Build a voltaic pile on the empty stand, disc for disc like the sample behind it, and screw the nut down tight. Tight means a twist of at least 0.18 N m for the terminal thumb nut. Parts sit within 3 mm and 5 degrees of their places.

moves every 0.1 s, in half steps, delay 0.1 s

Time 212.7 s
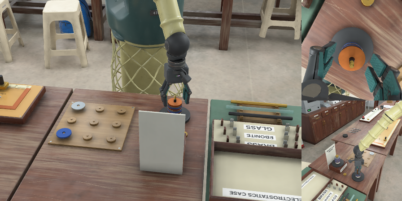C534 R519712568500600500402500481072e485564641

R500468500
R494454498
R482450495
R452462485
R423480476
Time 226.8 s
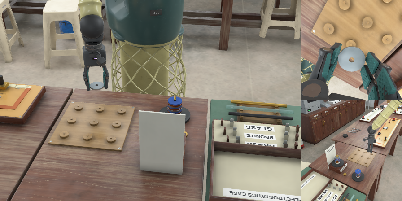C534 R447699577499600500402499481053e437546650

R603500489
R601500488
R603498489
R603500489
R603500489
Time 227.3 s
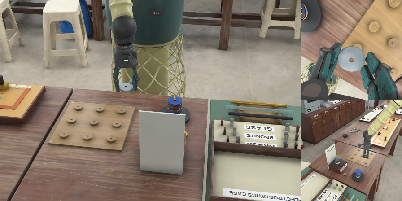C534 R475699573499600500402499481053e455549648

R603500489
R602498490
R600498489
R594500488
R583504490
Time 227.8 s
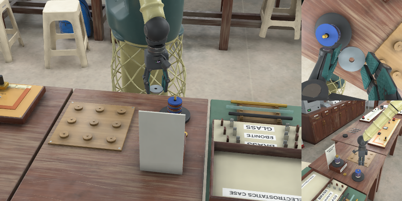C534 R503699570499600500402499481053e474554647

R564508494
R540510497
R520512499
R507508497
R501502498
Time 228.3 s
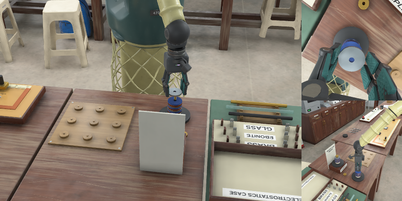C534 R518702568499600500402499481053e483559646

hold
hold
R499504502
R499512502
R502520501
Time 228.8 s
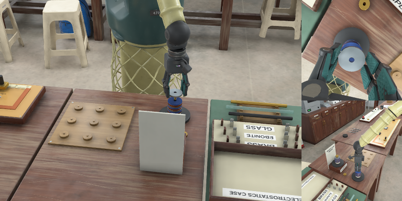C534 R519702568500600500402500481053e483559645

R502524501
R500522500
R500518500
R500512500
R500508500500500500519
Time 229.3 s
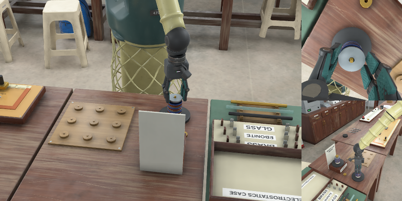C534 R519708568500600500402500481053e484562642

hold
hold
hold
hold
hold
R502486501
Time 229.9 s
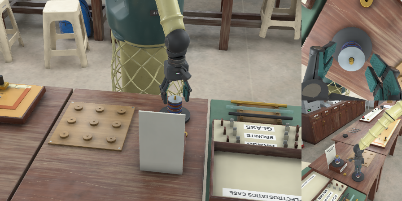C534 R519709568500600500402500481072e485563642

R501472498500500500490
R503462488
R507464471
R512478441
R519494417
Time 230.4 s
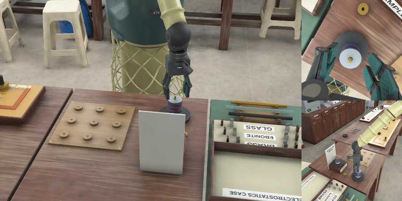C534 R520701564500600500402500481062e483561644

R523510407
R521522409
R518540421
R514556435
R509564461
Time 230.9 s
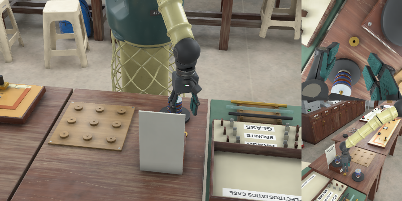C534 R525708540500600501402500481062e486577630

R505558482
R502540497
R502524501
R500512500
hold
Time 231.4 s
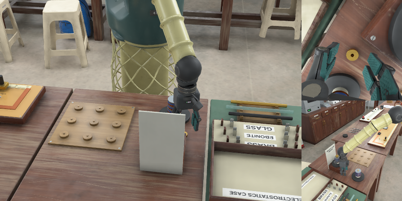C534 R526719536500600500402500481062e488588623

hold
hold
R498512503498500499484
R497526505
R495530504
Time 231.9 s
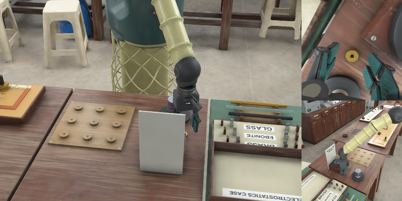C534 R526721537500600500402500481059e487588623

R496526502
R499520502
R502512501
hold
hold
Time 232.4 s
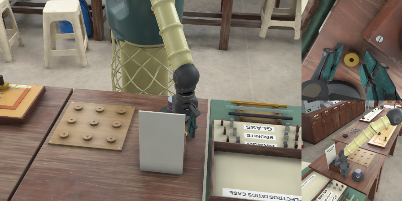C534 R525727537500600500402500481046e488592621

R499498502500500500472
hold
R500500500
hold
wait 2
R500490500
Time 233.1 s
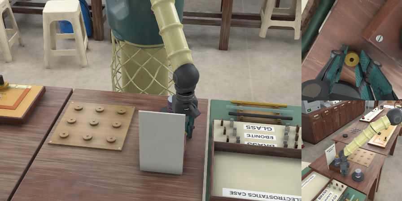C534 R525727537500600500402500481027e488591621

R500478500500494500500
R500458500500458500500
R499440502500418500500
R499426502500402500500
R499420502502400501500
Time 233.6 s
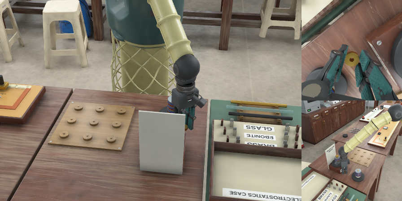C534 R525716537500600499418500442027e482586622

R498424511501400503500
R496432524500398500500
R491452547500400500500
R485468562502400501500
R486484572502400501500
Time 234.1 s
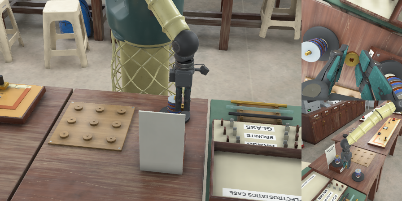C534 R524700543500600499492499400027e463576623

R485496578502400501500e421482503
R485502574502400501500
R486502565502400501500
R489506553502400501500
R493510541502400501500
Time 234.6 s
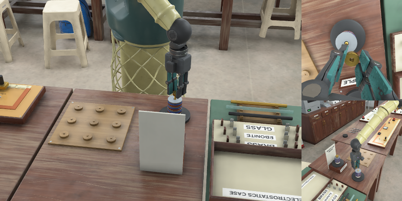C534 R520698564500600499583499445027e443571625

R494514524502400501500
R497512512502406501500
R501506503502442501500
hold
hold
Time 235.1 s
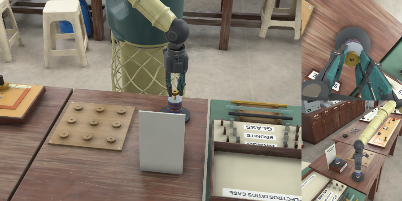C534 R518701568500600500599500515027e431578620

hold
hold
R502504501
R506506506
R506508506
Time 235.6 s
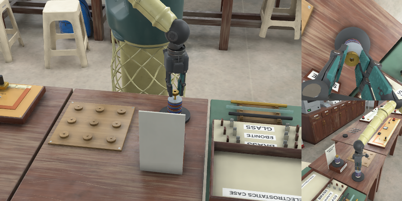C534 R519701568500600500599500515027e431578620

R502510501e496510495
R500512500e494512494
R500514500e499508494
R502514501e502506494
R502510501e502504497
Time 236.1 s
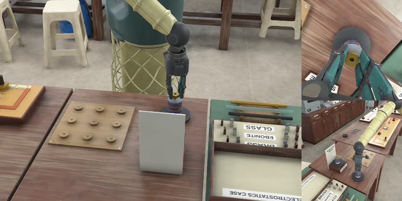C534 R519704569500600500599500515027e432580618

R502510504
R502514504
R502500501
hold
hold
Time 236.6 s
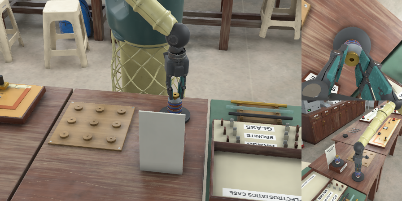C534 R519705569500600499599500515027e432580618

hold
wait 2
R503500502501544498500
R502502504499586497500
R504502505498602499500
R505502503500602500500
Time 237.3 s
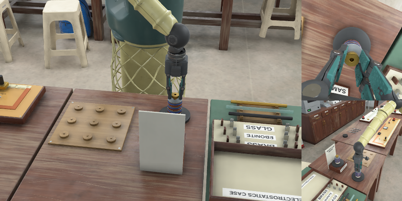C534 R519705569500600500598500482027e436576621

R505502503501604498500
R504502505501604498500
R504502505500604500500
R504502505500604500500
R504502505500602500500
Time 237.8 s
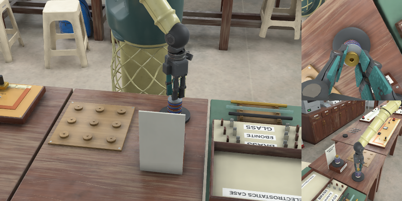C534 R519705569500600500539500408027e452566629

R504502505500602500500
R504502505500604500500
R506502506500604500500
R506502506500604500500
R506502506501604498500
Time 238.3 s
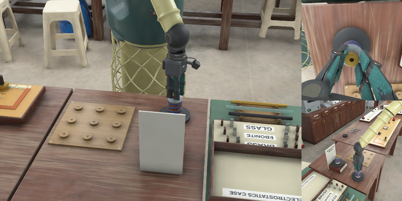C534 R519705569500600499445499416027e471561638

R506502506501604498500
R506502506501602498500
R506502506503596499500
R506502506503592499500e538506515
R506502506501590498500e506502502
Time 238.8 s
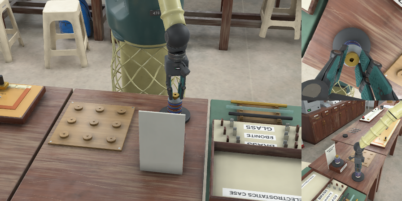C534 R519705568500600499400500498027e491561648

R506502506501590498500e493500496
R506502506501590498500e495500497
R506502506501590498500e497500498
R506502506501590498500e498500499
R506502506499590497500e493500496
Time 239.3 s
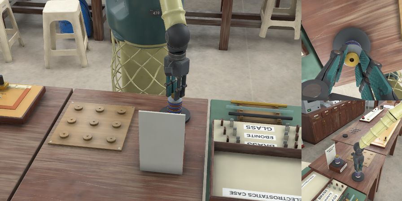C534 R519705568499600499433500574027e492561648

R506502506499590497500e492500495
R506502506499590497500e497500498
R506502506499590497500e501500498
R506502506501568498500e497500498
R506502506501532498500
